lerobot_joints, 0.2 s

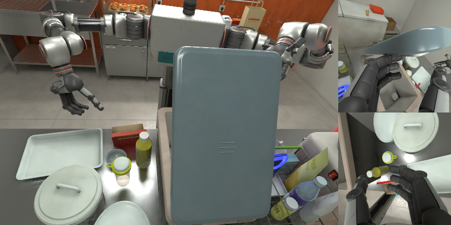R joints 88 79 -81 122 95 -70 129, 546 -391 423, 31 32 -89, 11 -95 -30, 56, tips 0 -76 145, 23 -2 139, 0 -3 139, -23 -12 136. L joints 94 68 -63 116 -94 53 -51, 566 219 656, 75 -52 -41, -42 -85 31, 77, tips 0 98 131, 23 6 137, 0 3 139, -23 10 133. Torso joints 872. Base. Camera 1076 -89 965, -72 5 -69, -4 99 11
{"right_j1.pos": 88.2, "right_j2.pos": 79.2, "right_j3.pos": -80.6, "right_j4.pos": 122.1, "right_j5.pos": 95.4, "right_j6.pos": -70.1, "right_j7.pos": 129.2, "right_grip.pos": 44, "right_thumb_x.pos": 0.0, "right_thumb_y.pos": -76.1, "right_thumb_z.pos": 144.7, "right_index_x.pos": 23.0, "right_index_y.pos": -2.2, "right_index_z.pos": 138.6, "right_middle_x.pos": 0.0, "right_middle_y.pos": -2.5, "right_middle_z.pos": 139.1, "right_ring_x.pos": -23.0, "right_ring_y.pos": -12.1, "right_ring_z.pos": 136.3, "left_j1.pos": 94.2, "left_j2.pos": 68.3, "left_j3.pos": -63.2, "left_j4.pos": 116.4, "left_j5.pos": -94.0, "left_j6.pos": 53.4, "left_j7.pos": -50.5, "left_grip.pos": 61, "left_thumb_x.pos": 0.0, "left_thumb_y.pos": 97.8, "left_thumb_z.pos": 131.1, "left_index_x.pos": 23.0, "left_index_y.pos": 6.4, "left_index_z.pos": 136.8, "left_middle_x.pos": 0.0, "left_middle_y.pos": 3.0, "left_middle_z.pos": 138.8, "left_ring_x.pos": -23.0, "left_ring_y.pos": 10.2, "left_ring_z.pos": 133.4, "t1.pos": 872.4, "forward.pos": 0.0, "left.pos": 0.0, "turn_left.pos": 0.0}

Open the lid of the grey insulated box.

{"right_j1.pos": 88.0, "right_j2.pos": 79.2, "right_j3.pos": -80.8, "right_j4.pos": 121.5, "right_j5.pos": 95.2, "right_j6.pos": -69.7, "right_j7.pos": 128.8, "right_grip.pos": 44, "right_thumb_x.pos": 0.0, "right_thumb_y.pos": -75.3, "right_thumb_z.pos": 145.1, "right_index_x.pos": 23.0, "right_index_y.pos": -2.1, "right_index_z.pos": 138.6, "right_middle_x.pos": 0.0, "right_middle_y.pos": -2.4, "right_middle_z.pos": 139.0, "right_ring_x.pos": -23.0, "right_ring_y.pos": -12.1, "right_ring_z.pos": 136.5, "left_j1.pos": 95.2, "left_j2.pos": 63.4, "left_j3.pos": -65.5, "left_j4.pos": 110.6, "left_j5.pos": -102.0, "left_j6.pos": 50.6, "left_j7.pos": -51.3, "left_grip.pos": 61, "left_thumb_x.pos": 0.0, "left_thumb_y.pos": 97.5, "left_thumb_z.pos": 130.7, "left_index_x.pos": 23.0, "left_index_y.pos": 10.4, "left_index_z.pos": 133.8, "left_middle_x.pos": 0.0, "left_middle_y.pos": 3.5, "left_middle_z.pos": 138.4, "left_ring_x.pos": -23.0, "left_ring_y.pos": 10.3, "left_ring_z.pos": 134.0, "t1.pos": 872.7, "forward.pos": 0.0, "left.pos": 0.0, "turn_left.pos": 0.0}
